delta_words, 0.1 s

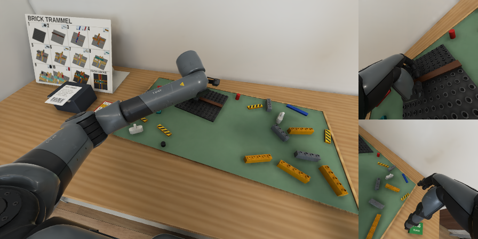R 495 244 243, 0 100 0, 24 0 97, 96, tips 17 -13 122, 29 106 123, 6 107 125, -18 107 121. L 83 434 535, -1 100 -2, -34 -2 -94, 3, tips 17 -31 108, 25 -57 109, 6 -43 70, -13 -41 62. Base. Camera 455, 0 73 68, 100 0 0

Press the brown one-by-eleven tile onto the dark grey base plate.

R right 0t500500500 L right 0 open 1t500501500i500498500m500500500r500500500 B500500500
